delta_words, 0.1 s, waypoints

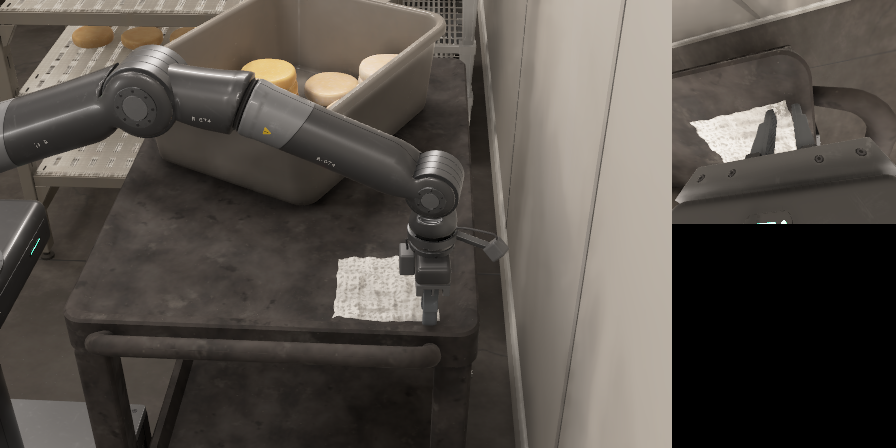R 116 940 1128, 0 100 4, -2 4 -100, 24. Camera 1781, -1 57 82, 100 2 0

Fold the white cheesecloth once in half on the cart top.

R down 8 tipaway 0 close 24
